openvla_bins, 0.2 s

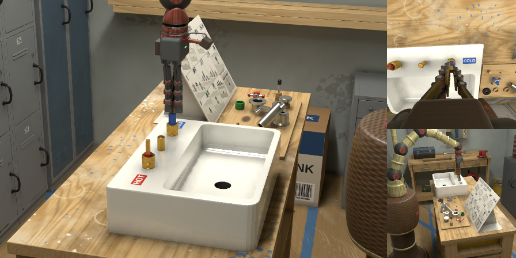R -47 -62 1624, -2 93 38, 24 -36 90, 7. Base. Camera 1606, 2 -93 -37

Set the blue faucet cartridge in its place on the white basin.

128 131 129 128 128 128 0 128 128 128
